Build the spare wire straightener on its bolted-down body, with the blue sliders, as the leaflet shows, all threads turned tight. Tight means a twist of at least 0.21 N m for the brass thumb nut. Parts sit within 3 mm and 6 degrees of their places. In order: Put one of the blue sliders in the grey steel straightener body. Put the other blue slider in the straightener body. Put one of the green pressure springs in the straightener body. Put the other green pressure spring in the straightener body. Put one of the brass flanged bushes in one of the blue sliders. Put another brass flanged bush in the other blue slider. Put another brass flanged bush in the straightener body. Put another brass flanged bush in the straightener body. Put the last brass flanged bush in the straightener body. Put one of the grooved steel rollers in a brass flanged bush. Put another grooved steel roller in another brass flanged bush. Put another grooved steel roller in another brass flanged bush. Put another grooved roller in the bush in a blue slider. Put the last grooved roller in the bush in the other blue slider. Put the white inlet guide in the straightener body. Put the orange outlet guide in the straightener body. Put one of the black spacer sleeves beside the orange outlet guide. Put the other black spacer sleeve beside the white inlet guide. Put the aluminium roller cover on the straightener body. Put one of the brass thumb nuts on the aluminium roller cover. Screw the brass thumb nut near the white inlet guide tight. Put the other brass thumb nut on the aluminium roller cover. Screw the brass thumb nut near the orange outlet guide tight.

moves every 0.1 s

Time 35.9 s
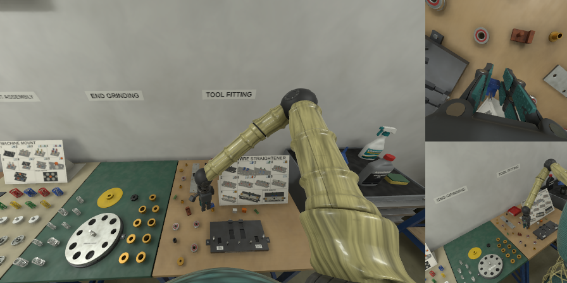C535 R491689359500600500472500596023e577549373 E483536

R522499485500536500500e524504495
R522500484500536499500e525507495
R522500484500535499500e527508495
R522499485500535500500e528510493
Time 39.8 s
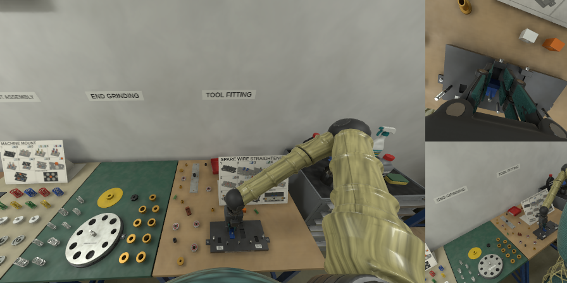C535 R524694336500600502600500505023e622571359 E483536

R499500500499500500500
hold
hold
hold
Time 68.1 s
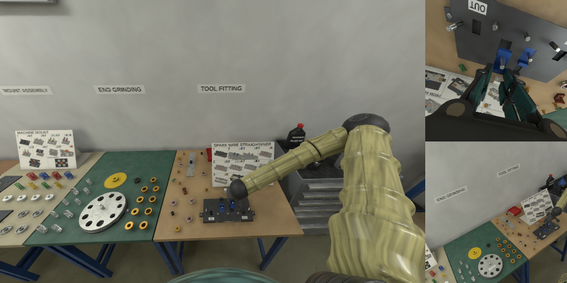C535 R528684368499590543400501496023e628564353 E483536

R499515500e496512504
R499510500
R500506499
R500504499
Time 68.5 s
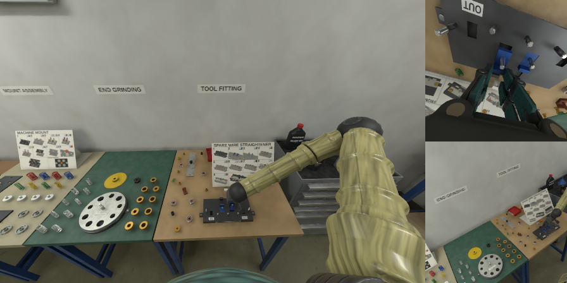C535 R527689368499590543400500496023e626567355 E483536

R500503500
hold
R499501499
hold
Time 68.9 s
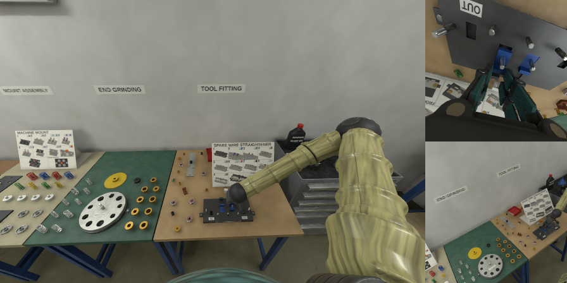C535 R528690368498590543400500496023e626568355 E483536

hold
R500500500
hold
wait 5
R499500499
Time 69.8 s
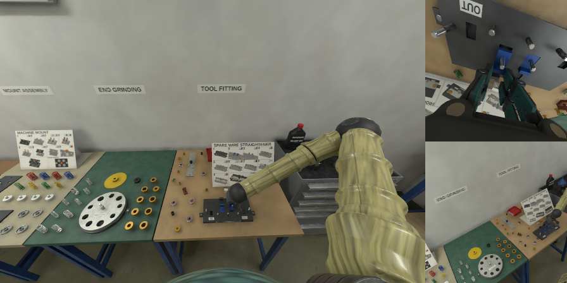C535 R528690368498590543400500496023e626568355 E483536

R499500498499501500500
R499501498498501501500
R500503499
R500504500
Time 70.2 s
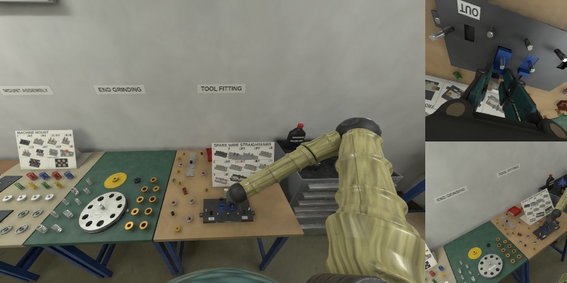C535 R528691368498591541400500496023e626569355 E483536

R500504500
R499504500
R499504499
R499504499
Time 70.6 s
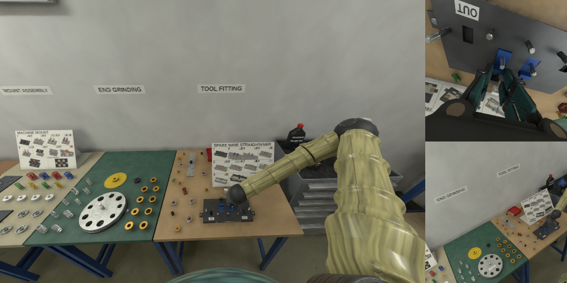C535 R528693368498591541400500496023e625570356 E483536

R499504500
R499503500
hold
R500501499500500500500
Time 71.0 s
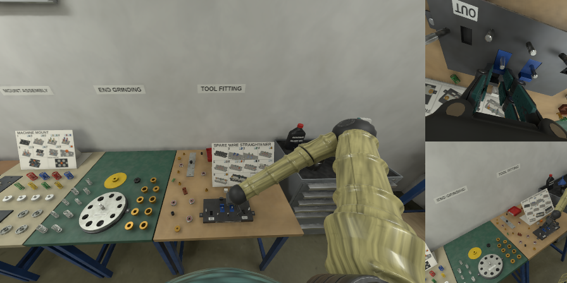C535 R528694368498591542400500496023e625570356 E483536

hold
hold
R500499500
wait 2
R499500499
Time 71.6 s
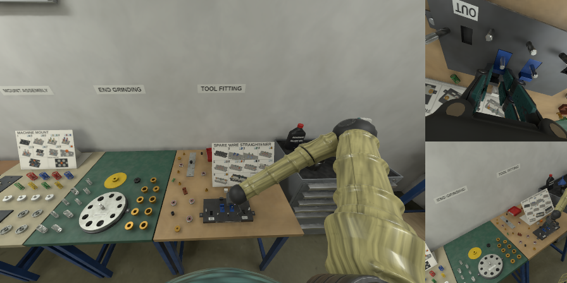C535 R528694368498591541400500496023e625570356 E483536

R499500499500500500510
R499500500500500500504
hold
R500497499
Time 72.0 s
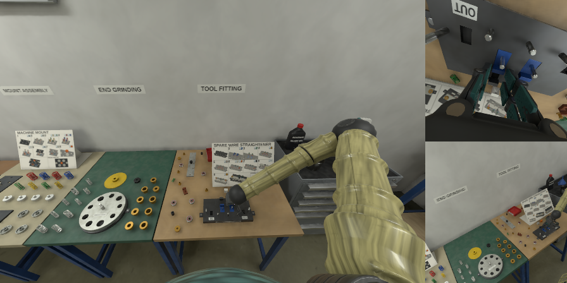C535 R527694368498591541400500496028e625570356 E483536

R500493499
R500485500
R501477501501499500500
R506477506501497500500e516487486
